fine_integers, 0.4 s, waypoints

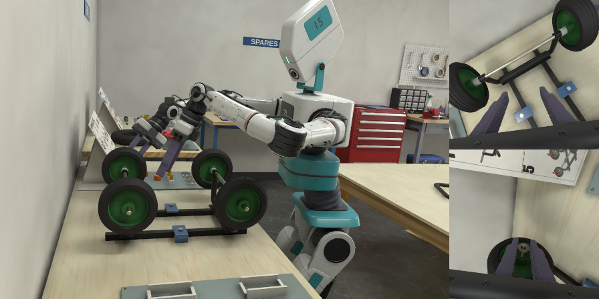R 733 43 141, 54 42 -73, -75 -15 -65, 26. L 573 292 195, 39 0 -92, -17 -98 -7, 70. Base. Camera 494 1461 533, -8 -97 -22, -99 7 8
73293,4318,14104,-19439,14072,-2622,2592,57337,29184,19516,-30280,2832,-6231,6985,0,0,0

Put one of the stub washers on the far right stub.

72936,6015,14113,-19428,14070,-2626,0,57337,29172,19520,-30281,2836,-6233,6985,-11,-18,-1
